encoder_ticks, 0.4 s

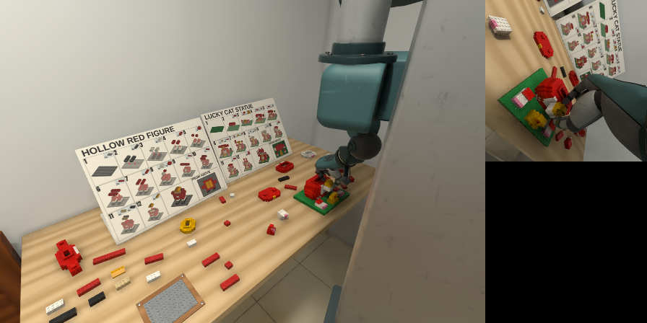R joints -43 83 123 -69 -37, 326 234 86, 39 -13 -91, 32 95 0, 18, tips 15 23 124, 15 70 125, 7 42 70. Torso joints 978. Base. Camera -405 129 533, 75 47 -47, 52 -85 -3
1564,2990,3448,1261,1628,18,15,23,124,15,70,125,7,42,70,978,0,0,2048

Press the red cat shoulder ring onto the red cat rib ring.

1501,2905,3489,1345,1591,50,15,3,124,15,91,125,6,44,75,978,0,0,2048
